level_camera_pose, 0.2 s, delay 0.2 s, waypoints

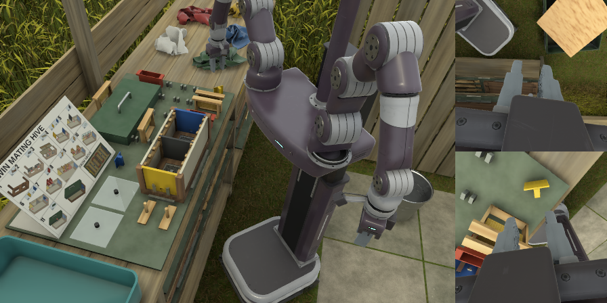R -18 971 1433, 0 100 1, 87 0 48, 36. L 364 818 483, 1 100 0, -40 0 -92, 24. Base. Camera 1151, 2 73 68, 100 -3 0
R496743608500600501587500548036 L591704371501600500460500408024 B500500500

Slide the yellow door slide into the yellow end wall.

R496743609500600500587500549036 B515514473
